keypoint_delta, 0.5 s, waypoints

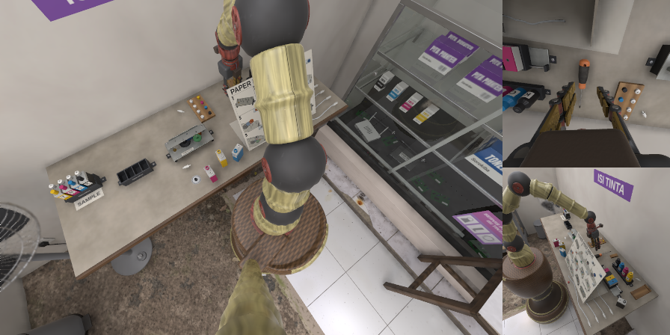R -96 667 687, -6 99 16, -72 7 -69, 47. Base. Camera 1650, -1 92 39, 100 1 0

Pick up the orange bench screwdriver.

R515563513510506471497498486 B500500500
